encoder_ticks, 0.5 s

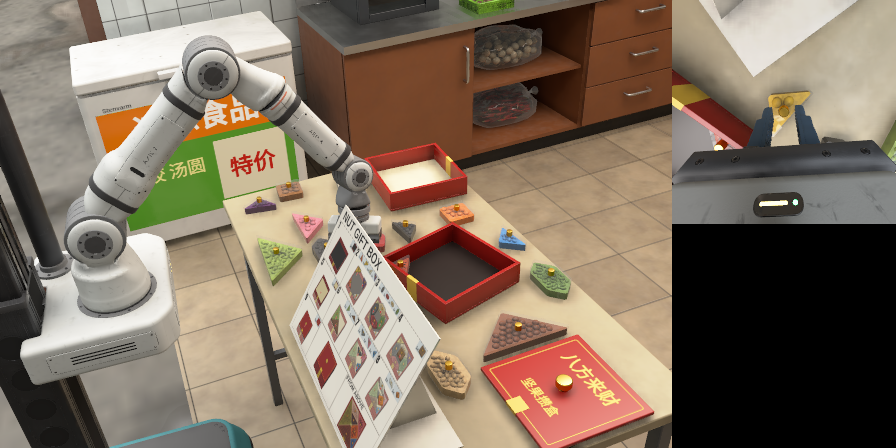R joints 1 40 105 -16 42 127, 570 -53 52, -9 -18 -98, -90 44 0, 27. Torso joints 494. Base. Camera 270 -1252 983, 18 82 -55, 96 -27 -9
2064,2498,3239,1869,2526,3492,27,494,0,0,2048

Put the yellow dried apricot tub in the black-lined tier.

2067,2508,3242,1864,2512,3496,27,494,0,0,2048
